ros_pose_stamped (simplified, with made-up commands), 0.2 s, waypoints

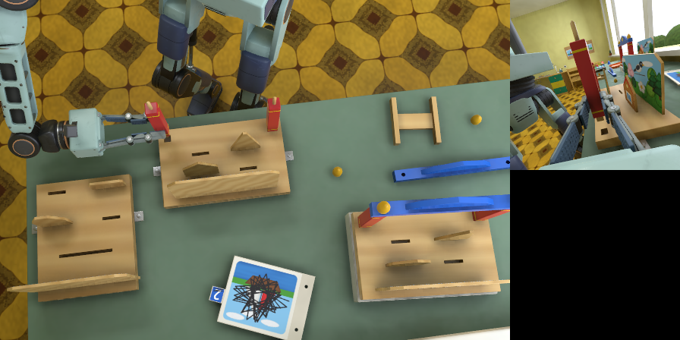R 383 32 114, -52 85 -7, 85 53 0, 25. Camera 634 395 1194, -23 -10 -97, -42 91 0
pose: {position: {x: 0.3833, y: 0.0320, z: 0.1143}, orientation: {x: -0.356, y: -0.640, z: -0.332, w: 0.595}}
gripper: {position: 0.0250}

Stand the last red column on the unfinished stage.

pose: {position: {x: 0.3833, y: 0.0321, z: 0.1092}, orientation: {x: -0.356, y: -0.640, z: -0.332, w: 0.594}}
gripper: {position: 0.0000}
